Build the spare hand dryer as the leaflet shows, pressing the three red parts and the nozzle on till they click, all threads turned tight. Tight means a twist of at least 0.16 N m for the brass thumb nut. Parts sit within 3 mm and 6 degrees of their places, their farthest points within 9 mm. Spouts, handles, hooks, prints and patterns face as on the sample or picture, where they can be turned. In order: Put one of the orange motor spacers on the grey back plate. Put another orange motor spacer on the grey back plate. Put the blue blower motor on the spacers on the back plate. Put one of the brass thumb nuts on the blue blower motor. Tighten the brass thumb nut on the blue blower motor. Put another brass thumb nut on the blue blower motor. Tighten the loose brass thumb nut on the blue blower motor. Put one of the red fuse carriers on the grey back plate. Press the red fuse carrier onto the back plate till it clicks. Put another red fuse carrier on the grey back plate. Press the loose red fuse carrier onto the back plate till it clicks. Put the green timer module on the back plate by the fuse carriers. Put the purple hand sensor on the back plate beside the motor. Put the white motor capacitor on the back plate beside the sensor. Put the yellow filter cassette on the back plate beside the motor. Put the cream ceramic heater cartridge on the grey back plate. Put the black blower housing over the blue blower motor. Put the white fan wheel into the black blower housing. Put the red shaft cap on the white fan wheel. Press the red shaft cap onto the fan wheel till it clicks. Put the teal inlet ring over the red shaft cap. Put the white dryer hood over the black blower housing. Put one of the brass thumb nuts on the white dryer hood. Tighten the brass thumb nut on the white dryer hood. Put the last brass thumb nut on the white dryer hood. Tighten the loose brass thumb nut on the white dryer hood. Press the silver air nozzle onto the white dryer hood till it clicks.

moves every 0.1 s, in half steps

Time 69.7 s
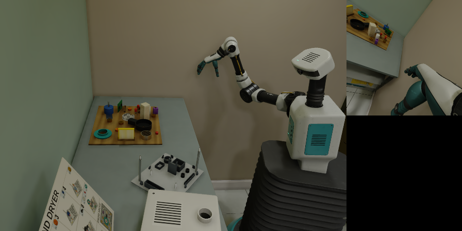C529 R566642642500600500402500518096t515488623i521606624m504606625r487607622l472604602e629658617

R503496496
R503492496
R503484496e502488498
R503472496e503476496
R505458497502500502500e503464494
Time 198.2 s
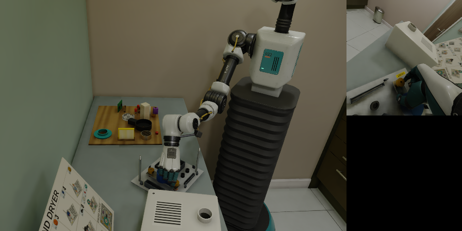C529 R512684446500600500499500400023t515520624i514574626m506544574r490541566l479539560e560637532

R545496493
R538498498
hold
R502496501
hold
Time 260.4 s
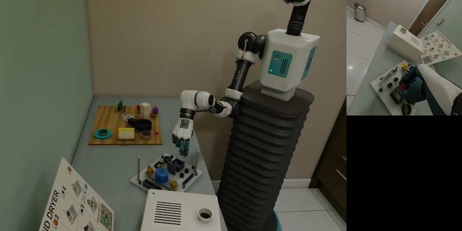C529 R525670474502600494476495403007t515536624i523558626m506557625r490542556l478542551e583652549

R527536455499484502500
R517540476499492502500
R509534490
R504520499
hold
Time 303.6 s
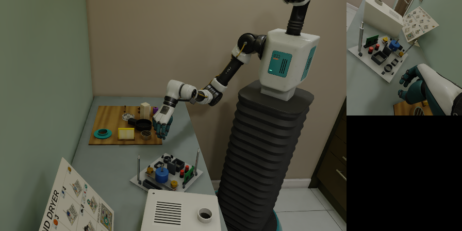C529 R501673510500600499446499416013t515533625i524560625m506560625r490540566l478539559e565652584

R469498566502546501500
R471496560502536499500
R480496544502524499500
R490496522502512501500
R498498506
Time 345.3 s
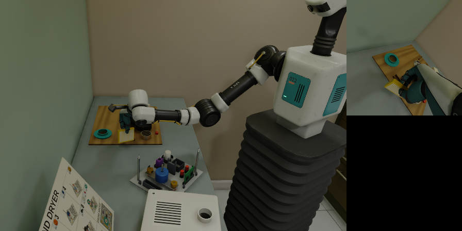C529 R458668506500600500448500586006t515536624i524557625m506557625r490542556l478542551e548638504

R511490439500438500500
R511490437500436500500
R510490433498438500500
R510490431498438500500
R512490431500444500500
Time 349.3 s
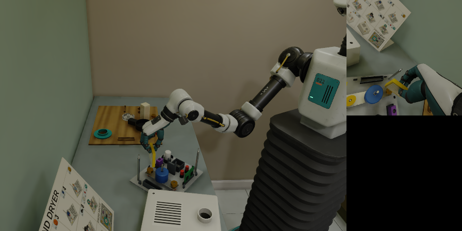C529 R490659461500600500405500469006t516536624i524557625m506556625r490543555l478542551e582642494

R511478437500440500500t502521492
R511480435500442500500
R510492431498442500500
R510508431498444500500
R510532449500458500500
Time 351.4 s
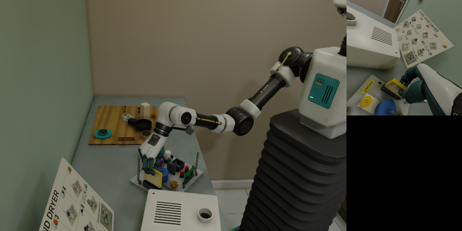C529 R493668441500600499442500419006t516536624i524557625m506556625r490543555l478542551e577636488

R502504500504496506500
R504508498
R502508498502498502500
R502508500
R502506500t501521492i498491497
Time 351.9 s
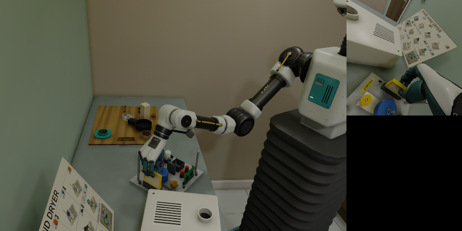C529 R492670441498600502444500417006t515536624i524557625m506556625r490543555l478542551e578637488

R504506502
R504508500
R502508500
R502508500
R502508500
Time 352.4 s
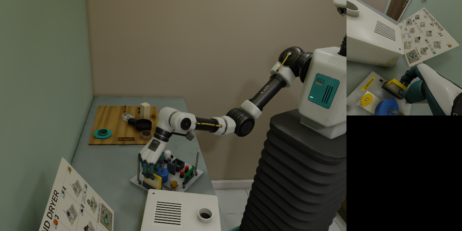C529 R492673441498600502443500417006t515536624i524557625m506557625r490543555l478542551e579637488

R502508500
R502508500
R504506500
R504508500
R504508500
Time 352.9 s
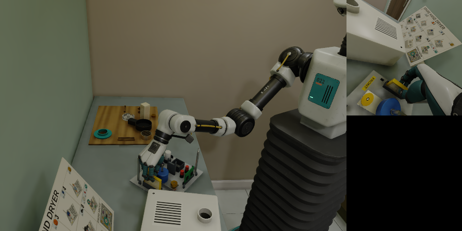C529 R492676441498600502443500418006t515536624i524557625m506557625r490543555l478542551e579638488

hold
hold
R502502500t501517494i498493498m499491496
Rt500507498i499497499m500496498
Rt500499500i500501500m500501500
R504496500t500497500i501503500m500503500
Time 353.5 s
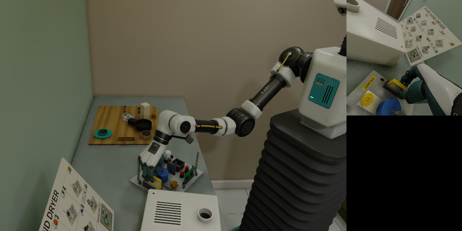C529 R492676441498600501443500418008t515535625i524557625m506557625r490543555l478542551e579638488

R504476502t500496500i501505500m500505500
R504450506t500485500i501516500m500517500r500499502l500499501
R507432532500508500500t500481500i500520500m500520500r500498506l501498505
R511436563500518500500i499515500r500499505l500498504
R516456595500528500500t500492500i499507500r500499507l501498506
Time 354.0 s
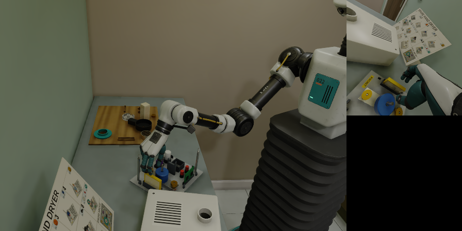C529 R493666447498600502439500421046t515516625i525577625m506577625r490541560l478540554e579639492

R516478613500534500500t500498500
R516490621500538498500r500499504l501499504
R517494623500542498500
R514492621500546498500
R510494622500550500500r500500501
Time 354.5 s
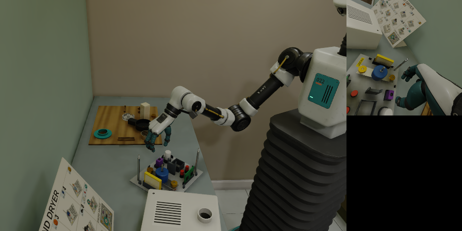C529 R497663477499600502416500446050t515514625i524579625m506579625r490540565l479539559e584647516

R500492620500552500500
R492494621500554500500
R486492622500556500500
R486492620500556500500
R486492620500556500500
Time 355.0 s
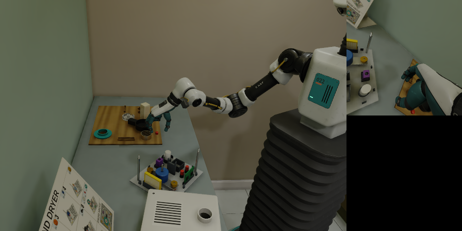C529 R495662507500600501401500489050t515514625i524579625m506579625r490540566l479539559e587643541

R484492622500558500500
R482492620500556500500
R480492618500554500500
R474494617500552500500
R466492615500552500500
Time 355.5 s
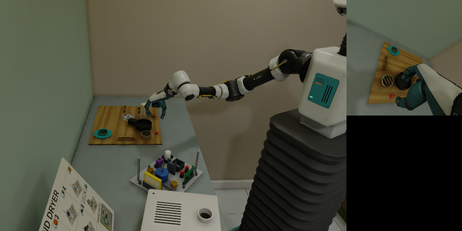C529 R489661537500600500407500536050t515514625i524579625m506579625r490540566l479539559e586631559

R460492614500548500500
R455492610500544500500
R457494604500538500500
R460494594500532502500
R467496579502524502500
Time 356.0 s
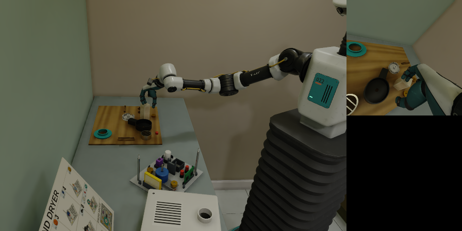C529 R478660564501600499425501567050t515514625i524579625m506579625r490540566l479539559e577624557

R474500566502518500500
R482508546502510500500
R488514527502506502500
R495510510
hold
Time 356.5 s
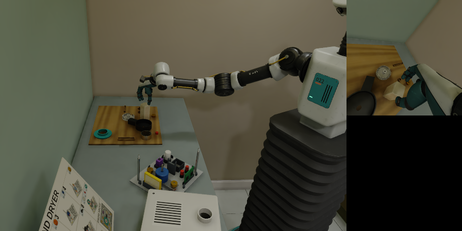C529 R473663576500600500432500574050t515514625i524579625m506579625r490540566l479539559e572623552

R504496500500500500500
hold
hold
hold
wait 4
R504504498
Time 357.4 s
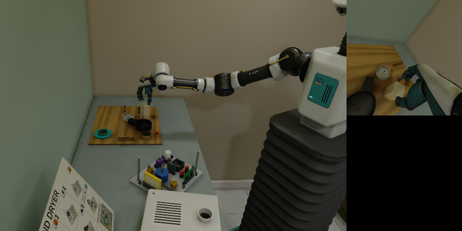C529 R473663576500600500432500574050t515514625i524579625m506579625r490540566l479539559e572622552

R506514497
R506522497
R506520499
R504516498
R504512498
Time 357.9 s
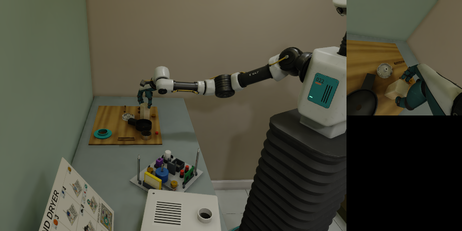C529 R474668576500600500432501574050t515514625i524579625m506579625r490540566l479539559e572624551

R502506498
hold
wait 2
Rt500505500i500495500m500495500
hold
Rt500505500i500495500m500495500
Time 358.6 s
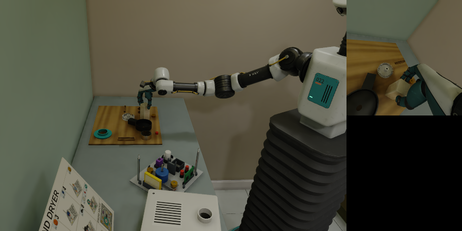C529 R474669576500600500432501574043t515518625i524575625m506576625r490540566l479539559e572624551

Rt500505500i500495500m500495500
Rt500505500i500495500m500495500
Rt500505500i500495500m500495500
Rt500501500i500499500m500499500
Rt501512497i499495498m500496498r500500499l500501499
Rt502523493i498490497m500491496r500500497l500500498
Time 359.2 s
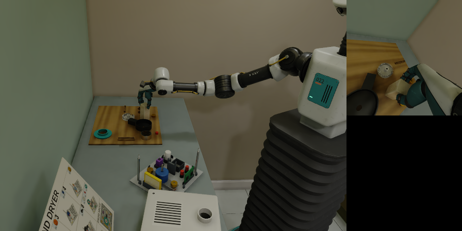C529 R474669576500600500432500574035t515521625i524571626m506571625r490540566l479539559e572624551

Rt503530490i498486496m500487495l501500497
Rt502527491i498485496r500500497l501500497
Rm499486495r500500497
Rr500500497l500500498
Rr500500497l500500498
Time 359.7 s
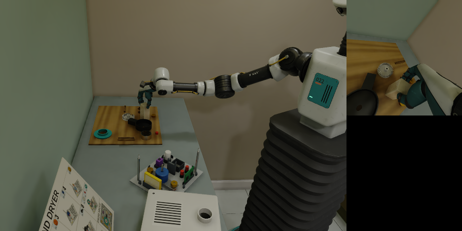C529 R474669576500600500432501574032t515524624i523571625m506571625r490540561l479539555e572625551

R504496500
Rt502527492r500501497l500501498
hold
hold
R504472498r499501498l500501498
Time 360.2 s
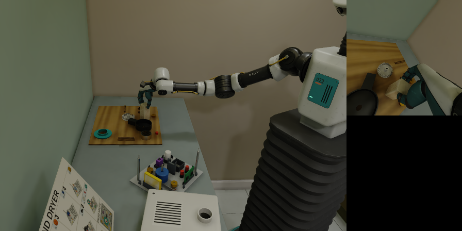C529 R474669576500600500432501574032t515523624i523570625m506571625r491541558l479540553e572625551

R506446496
R511422483502492502500
R519420462500484500500r500502499l500501499
R530436433500472500500
R542460408500462500500
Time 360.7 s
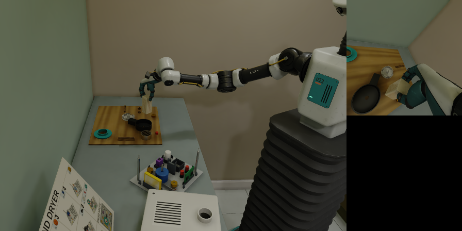C529 R478654567500600500423500564032t515523624i523570625m506571625r490543556l478542550e576621559

R551484391500452500500
R551490389500448500500
R551496389498444498500
R549496391498442498500
R547496392498440500500
